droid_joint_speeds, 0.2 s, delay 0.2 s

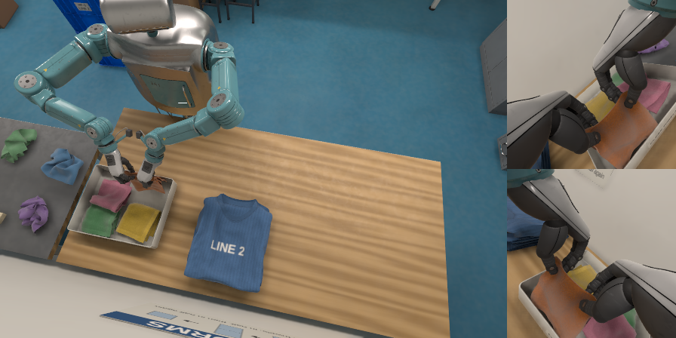R joints 101 33 -100 109 57 -61 79, 522 -52 948, -6 16 -98, 98 20 -3, 6, tips 19 39 123, 21 59 125, 4 61 124. L joints 119 23 -122 108 62 -46 93, 522 29 948, -6 -16 -98, -98 20 2, 5, tips 13 -40 123, 21 -59 124, 5 -60 125. Torso joints 277. Base. Camera 803 521 1982, -36 -8 -93, -20 98 -1

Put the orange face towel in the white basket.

[-0.13, -0.06, -0.06, -0.20, 0.10, 0.13, -0.12, 1.00, 0.000, 0.000, 0.000, 0.000, 0.000, 0.000, 0.000, 0.000, 0.000, -0.17, -0.06, -0.05, -0.21, 0.15, 0.14, -0.18, 1.00, 0.000, 0.000, 0.000, 0.000, 0.000, 0.000, 0.000, 0.000, 0.000, 0.002, 0.000, 0.000, 0.00]
